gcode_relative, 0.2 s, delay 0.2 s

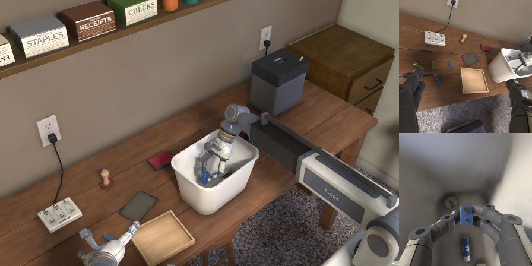R 657 -113 100, 0 53 -85, 100 0 0, 13, tips 0 -14 145, 12 16 146, -12 16 146. L 522 344 281, 67 -46 -58, -27 -88 39, 126, tips 0 75 145, 12 -74 147, -12 -74 147. Camera -84 613 1176, 56 -52 -65, -66 -75 2

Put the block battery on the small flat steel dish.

T1 G91 G1 X2.3 Y4.1 Z8.6 A0.0 B0.0 C-1.5 S0.0
